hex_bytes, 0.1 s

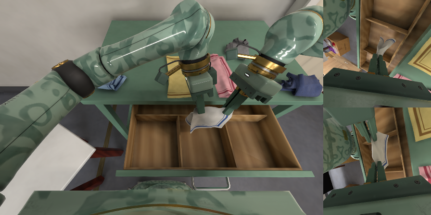R 194 320 178, -34 87 -35, 0 37 93, 4. L 115 318 181, 28 89 -37, 0 38 92, 4. Base. Head 0 60. Camera 1185, 0 87 50, 100 0 0

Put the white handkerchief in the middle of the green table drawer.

7A278A8B8844804822F0C8327948D38347F87F3F11800800800800800
